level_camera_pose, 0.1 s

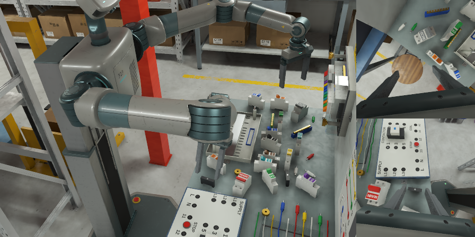R 21 917 868, -20 91 -36, -88 -1 48, 65. L 447 866 1356, 0 100 0, -90 0 -44, 114. Base. Camera 977, -6 61 79, 100 9 0
R505729467480591464412499548065 L612716589500600500410500456114 B500500500

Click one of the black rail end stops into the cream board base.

R505729466487597478413499549065
